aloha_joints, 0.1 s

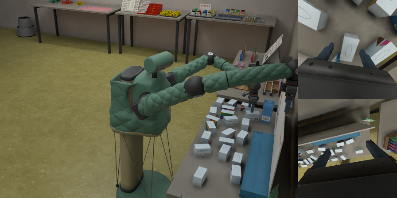R joints 132 24 -125 49 -52 104 18, 941 -306 581, 0 0 -100, 0 -100 0, 110. L joints 114 68 -121 103 -83 79 -129, 736 501 108, 0 -1 -100, -32 95 -1, 80. Torso joints 602. Base. Camera 826 -1901 1334, -35 82 -46, 92 39 1
[1.989, 1.187, -2.112, 1.803, -1.455, 1.383, -2.248, 0.73, 2.298, 0.416, -2.175, 0.859, -0.913, 1.809, 0.321, 1.00, 0.602, 0.000, 0.000, 0.000]

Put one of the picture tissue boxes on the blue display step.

[1.998, 1.174, -2.131, 1.755, -1.441, 1.374, -2.295, 0.73, 2.298, 0.417, -2.175, 0.861, -0.913, 1.809, 0.321, 1.00, 0.602, 0.000, 0.000, 0.000]
